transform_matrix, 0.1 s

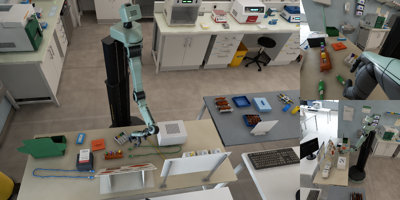R 373 -383 43, 0 -47 -88, -100 0 0, 14, tips 22 33 128, 23 80 130, 8 53 90, -13 48 80. Base. Camera 893 -1016 1571, -34 56 -75, 82 58 6
matrix: -0.002 -1.000 0.000 0.373 -0.884 0.002 -0.468 -0.383 0.468 -0.001 -0.884 0.043; gripper: 0.014; thumb: 0.022 0.033 0.128; index: 0.023 0.080 0.130; middle: 0.008 0.053 0.090; ring: -0.013 0.048 0.080
base: 0.000 0.000 0.000

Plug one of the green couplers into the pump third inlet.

matrix: -0.001 -1.000 0.001 0.373 -0.883 0.000 -0.469 -0.392 0.469 -0.001 -0.883 0.039; gripper: 0.015; ring: -0.013 0.049 0.080
